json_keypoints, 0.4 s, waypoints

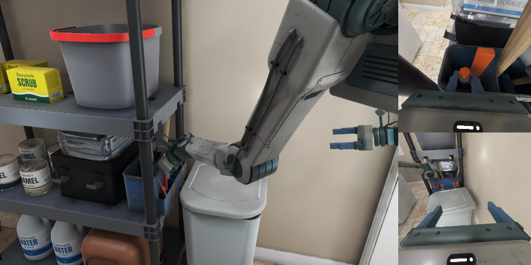R 376 -301 837, 82 50 -27, 53 -85 4, 110. L 715 286 699, 54 54 -65, 71 -71 0, 27. Camera -180 614 1297, 78 -47 -42, -52 -85 0
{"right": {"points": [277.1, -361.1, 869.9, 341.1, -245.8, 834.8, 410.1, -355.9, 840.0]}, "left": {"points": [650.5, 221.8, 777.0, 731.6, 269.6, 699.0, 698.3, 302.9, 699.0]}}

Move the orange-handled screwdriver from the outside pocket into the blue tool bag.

{"right": {"points": [276.9, -361.1, 869.9, 341.0, -245.8, 834.8, 410.0, -355.9, 840.2]}, "left": {"points": [623.2, 205.0, 797.0, 718.0, 238.0, 724.9, 682.5, 285.2, 724.1]}}
